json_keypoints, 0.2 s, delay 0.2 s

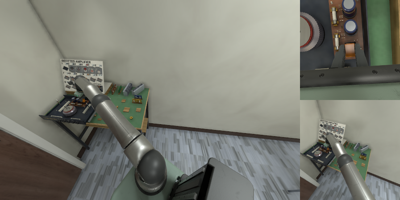R 847 -63 71, 35 20 -91, 48 -88 -1, 20. Camera -18 85 688, 43 -57 -70, -80 -60 0
{"arm": {"points": [804.1, -87.2, 180.5, 836.9, -45.3, 71.1, 856.2, -80.2, 70.8]}}

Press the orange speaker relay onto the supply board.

{"arm": {"points": [803.0, -88.1, 171.7, 841.2, -55.7, 62.2, 850.9, -73.2, 62.2]}}
